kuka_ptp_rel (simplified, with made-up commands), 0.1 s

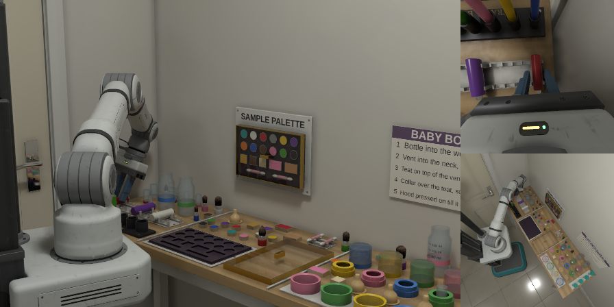R joints -57 64 57 21 76 -149, 350 591 35, -43 -4 -90, -28 95 9, 29. Torso joints 527. Base. Camera -371 -1378 613, 48 85 -21, 87 -50 0

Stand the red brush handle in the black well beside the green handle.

PTP_REL {A1 0.01, A2 0.17, A3 -0.20, A4 0.00, A5 0.03, A6 0.01}
